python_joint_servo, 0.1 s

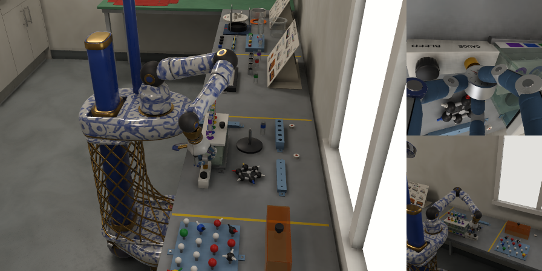R joints 5 71 -74 118 79 91 173, 312 -253 92, 18 36 -91, 32 86 40, 23, tips 0 -16 142, 21 2 145, -15 15 146. Torso joints 582. Base. Camera 508 -1701 1173, -11 83 -55, 99 13 -1
arm.servo_j([0.084, 1.234, -1.283, 2.064, 1.379, 1.582, 3.015])
arm.gripper.move(0.023)
arm.move_thumb(0.000, -0.016, 0.142)
arm.move_index(0.021, 0.002, 0.145)
arm.move_middle(-0.015, 0.015, 0.146)
torso.move(0.582)
base.move(0.000, 0.000, 0.000)

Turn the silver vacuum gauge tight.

arm.servo_j([0.085, 1.238, -1.276, 2.069, 1.378, 1.583, 3.009])
arm.gripper.move(0.038)
arm.move_thumb(0.000, -0.028, 0.145)
arm.move_index(0.028, 0.011, 0.146)
arm.move_middle(-0.023, 0.017, 0.146)
